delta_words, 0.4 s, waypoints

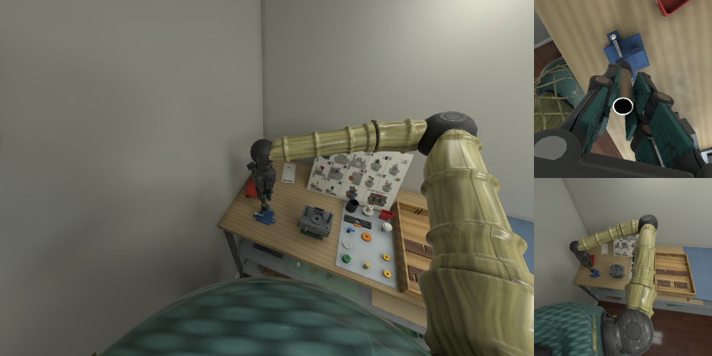R -13 594 473, 0 100 1, 88 0 48, 17. Base. Head 3 46. Camera 1655, 0 72 70, 100 0 0

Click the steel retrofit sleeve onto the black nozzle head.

R down 5 near 1 tipnear 1 close 17 B500500500 E500496
